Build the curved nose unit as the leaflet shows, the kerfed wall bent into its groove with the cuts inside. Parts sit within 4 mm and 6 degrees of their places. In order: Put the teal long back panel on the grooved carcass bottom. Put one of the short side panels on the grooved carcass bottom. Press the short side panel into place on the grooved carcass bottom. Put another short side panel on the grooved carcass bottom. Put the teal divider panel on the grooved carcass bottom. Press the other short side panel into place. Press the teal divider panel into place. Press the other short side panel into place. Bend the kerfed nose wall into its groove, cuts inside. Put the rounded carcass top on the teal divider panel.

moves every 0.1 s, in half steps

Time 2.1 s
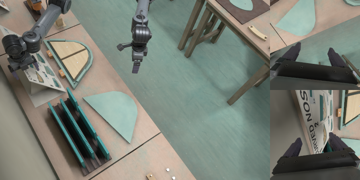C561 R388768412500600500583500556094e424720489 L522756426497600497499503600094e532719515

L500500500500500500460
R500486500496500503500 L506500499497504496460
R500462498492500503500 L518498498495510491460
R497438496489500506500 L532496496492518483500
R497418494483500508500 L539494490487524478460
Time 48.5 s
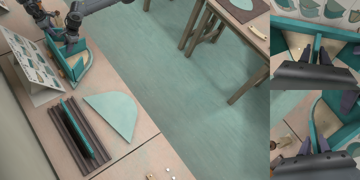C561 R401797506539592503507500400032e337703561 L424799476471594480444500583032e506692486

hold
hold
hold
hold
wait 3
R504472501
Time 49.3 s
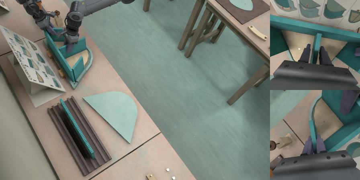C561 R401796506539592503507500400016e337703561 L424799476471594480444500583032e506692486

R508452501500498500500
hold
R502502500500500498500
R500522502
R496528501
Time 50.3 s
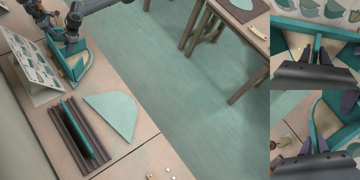C561 R401797507540592503508500400032e337703562 L424799476471594480444500583032e506692486

R500500500
hold
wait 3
R500466500 L500470498e500476498
R502432498500500500508 L502438498500500500507e511456494
R506416487500508500500 L505418489500494500500e519448493
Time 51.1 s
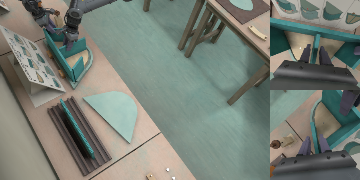C561 R401790506540592503508500400032e335699562 L424793476471594480444500583032e507687485

R514420482502514500500 L514420482500486500500e522452495
R514448486500510500500e501474490 L524442470500476500500e522466495
R509482491500506500500 L533474459500468500500e518484498
R507498493500506500500 L534490457500466500500e514494498
R509500489500508500500 L536496457498464498500e510500501
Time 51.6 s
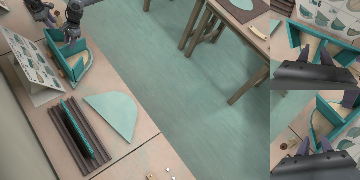C561 R404778503540592500499500400040e335695561 L430780469475594474428500569039e513680485

R510498484500510500500 L536494455498464500500
R512498484500512500500 L536496455498464500500
R514498484500514500500 L539498458498464498500
R514496482500514500500 L537496459498464500500
R513496478500514500500 L536496457498464500500
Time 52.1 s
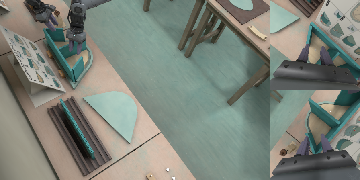C561 R407778498539592495487500401040e337695559 L441779455487593466407501538039e516681484

R517496477500516500500 L538496456498464498500
R517496477500518500500 L537496459498464500500
R517498475500520500500 L535494459498464500500
R520498473500520500500 L536494457500464500500
R520496471498520500500 L536496457500464500500
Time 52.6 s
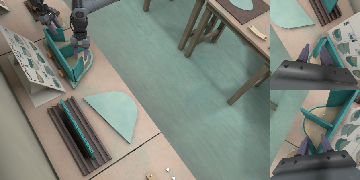C561 R412777492538592488470500405040e340697556 L451777443500593462400501504039e516682484

R520496471498522500500 L537496459498466498500
R522498471500522500500 L537496461498466498500
R522498469500522500500 L537496459498464500500
R524496468500524498500 L537496459498464500500
R524496466500526500500 L537494461498464500500
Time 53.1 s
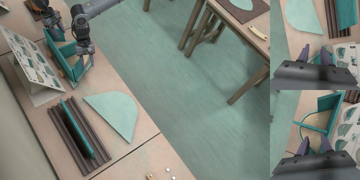C561 R418776483535591480450500413040e346698551 L461776432513592463405501470039e513683485

R524496466500526500500 L537494461498464500500
R525494464498526500500 L539494458498464498500
R524496466498526500500 L537496459498464498500
R524496466500526500500 L533496463498466500500
R522496471500522500500 L532496467498470500500
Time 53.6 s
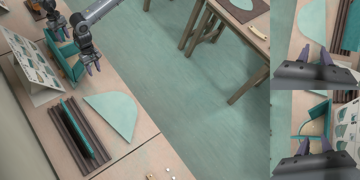C561 R425775474529592472430500429040e354700545 L471775421525592468421500439039e507686485

R514498482500514500500 L517498479498482500500
L505500493
hold
R500500500
B501501500
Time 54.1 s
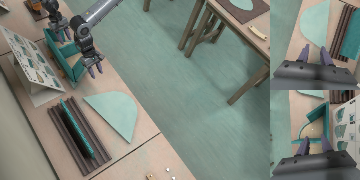C561 R426774471527592470426500433040e356700543 L474775418527591470426500433039e505686486

B505503499
B511508497
L499498496 B519515495
B528521494
B535526492
